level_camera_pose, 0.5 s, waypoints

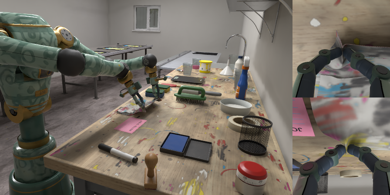R -9 310 836, 52 84 -17, 29 1 96, 1, tips 0 -1 96, 0 11 96. L 62 311 975, 25 96 -11, -43 0 -90, 0, tips 0 7 96, 0 -4 96. Camera 355, 1 31 95, 100 -3 0
R498578459552584483529501596001t500500500i500500500 L516578494525596489457500410000t500500500i500500500

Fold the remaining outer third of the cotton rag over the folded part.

R488575464563574479531500595000t500504498i500493498 L506575498553581474457500410000t500489495i500516491
